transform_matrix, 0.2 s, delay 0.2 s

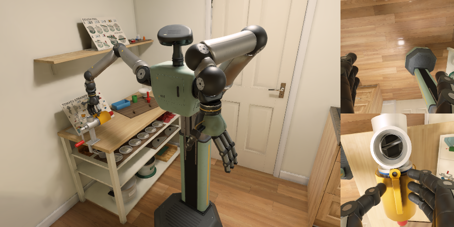R 215 -705 214, -1 -3 -100, 15 -99 3, 35, tips 0 -27 145, 23 25 146, 0 25 146, -23 26 146. L 496 458 489, 0 0 -100, 0 -100 0, 126, tips 0 76 145, 23 -74 147, 0 -74 147, -23 -74 147. Base. Camera 976 727 886, -68 -60 -42, -64 77 -5
right matrix: 0.989 0.145 -0.007 0.215 0.145 -0.989 -0.032 -0.705 -0.012 0.031 -0.999 0.214; gripper: 0.035; thumb: 0.000 -0.027 0.145; index: 0.023 0.025 0.146; middle: 0.000 0.025 0.146; ring: -0.023 0.026 0.146
left matrix: 1.000 0.000 -0.002 0.496 0.000 -1.000 0.000 0.458 -0.002 0.000 -1.000 0.489; gripper: 0.126; thumb: 0.000 0.076 0.145; index: 0.023 -0.074 0.147; middle: 0.000 -0.074 0.147; ring: -0.023 -0.074 0.147
base: 0.000 0.000 0.000

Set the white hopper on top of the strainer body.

right matrix: 0.980 0.200 -0.019 0.210 0.199 -0.979 -0.037 -0.711 -0.026 0.032 -0.999 0.257; gripper: 0.034; thumb: 0.000 -0.028 0.145; index: 0.023 0.026 0.146
left matrix: 1.000 0.000 -0.002 0.496 0.000 -1.000 -0.001 0.458 -0.002 0.001 -1.000 0.489
